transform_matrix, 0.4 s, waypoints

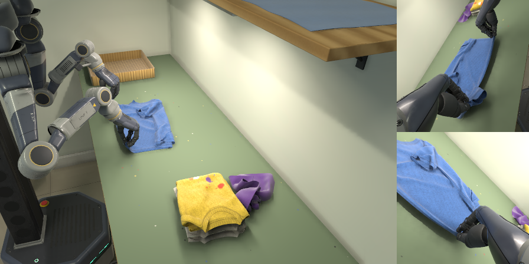R 399 -169 828, -15 -3 -99, 97 19 -16, 0, tips 15 39 125, 22 51 126, 4 50 125, -13 47 122, -28 49 109. L 355 121 878, -10 7 -99, -85 52 12, 0, tips 14 -35 126, 20 -48 125, 4 -47 126, -13 -47 122, -28 -49 109. Base. Camera 370 -1225 1563, 24 79 -56, 96 -28 1
right matrix: -0.189 0.970 -0.153 0.399 0.982 0.186 -0.034 -0.169 -0.004 -0.157 -0.988 0.828; gripper: 0.000; thumb: 0.015 0.039 0.125; index: 0.022 0.051 0.126; middle: 0.004 0.050 0.125; ring: -0.013 0.047 0.122; little: -0.028 0.049 0.109
left matrix: -0.526 -0.845 -0.097 0.355 -0.851 0.521 0.069 0.121 -0.007 0.119 -0.993 0.878; gripper: 0.000; thumb: 0.014 -0.035 0.126; index: 0.020 -0.048 0.125; middle: 0.004 -0.047 0.126; ring: -0.013 -0.047 0.122; little: -0.028 -0.049 0.109
base: 0.000 0.000 0.000

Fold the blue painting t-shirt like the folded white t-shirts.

right matrix: -0.196 0.962 -0.192 0.410 0.981 0.192 -0.039 -0.168 -0.001 -0.196 -0.981 0.832; gripper: 0.001; thumb: 0.017 0.057 0.119; index: 0.020 0.042 0.123; middle: 0.004 0.049 0.124; ring: -0.013 0.048 0.122
left matrix: -0.524 -0.846 -0.098 0.397 -0.852 0.520 0.069 0.119 -0.007 0.120 -0.993 0.888; thumb: 0.017 -0.056 0.119; index: 0.020 -0.040 0.122; middle: 0.005 -0.043 0.124
